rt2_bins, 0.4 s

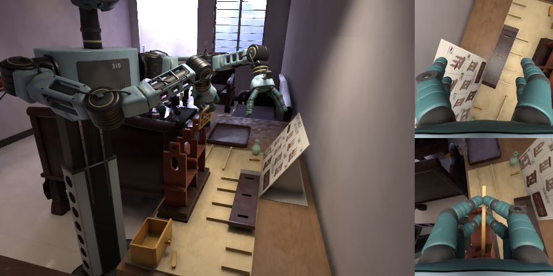R 355 279 357, -29 61 -73, 95 28 -15, 0, tips 19 -8 130, 19 5 130, -19 7 132, -19 -7 132. L 560 369 363, 40 -27 -88, -70 -70 -10, 112, tips 19 66 131, 19 -66 131, -19 -67 131, -19 66 131. Base. Camera 945 -483 628, -56 73 -39, 78 62 3

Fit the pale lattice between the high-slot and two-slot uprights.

0 123 111 115 122 108 149 255 128 128 128 128 128 128 128 128 128 128 128 128 128 128 128 128 128 128 0 128 128 128 128 128 128 128 128 128 128 128 128 128 128 128
